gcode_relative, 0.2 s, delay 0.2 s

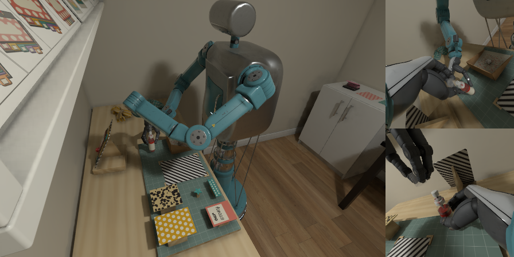R 461 8 893, 14 89 -44, 99 -15 2, 25, tips 15 26 124, 21 66 125, 5 66 125. L 465 30 1001, -1 0 -100, 24 97 0, 17, tips 15 -30 124, 24 -64 125, 7 -61 125. Base. Camera 491 807 1550, -25 -77 -59, -96 29 3

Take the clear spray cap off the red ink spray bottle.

T1 G91 G1 X0.0 Y0.0 Z0.0 A0.0 B0.0 C0.0 S10.4
T2 G91 G1 X3.6 Y17.7 Z-38.4 A-0.1 B0.0 C4.1 S2.2
